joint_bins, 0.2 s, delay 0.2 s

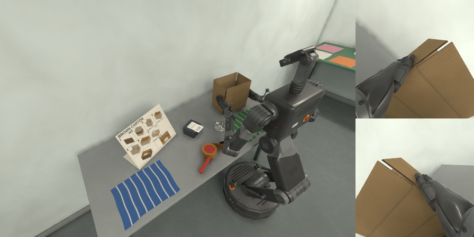R joints -8 31 -13 109 -163 2 -79, 471 -184 954, 54 84 0, 84 -54 0, 29, tips 54 105 74, 27 143 96, 4 153 102, -18 145 98, -40 123 85. L joints 12 17 -41 100 -39 -14 148, 486 -34 953, 38 -93 0, -93 -38 0, 30, tips 56 -104 74, 27 -144 97, 4 -154 102, -17 -145 97, -40 -123 85. Torso joints 348. Base. Camera -389 914 1876, 67 -33 -67, -50 -86 -8

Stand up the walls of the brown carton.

128 128 128 128 128 128 128 75 129 128 129 127 129 127 128 128 128 128 130 126 128 128 128 128 128 128 128 128 128 128 75 128 128 128 128 128 128 128 128 128 128 129 128 128 128 128 128 128 128 128
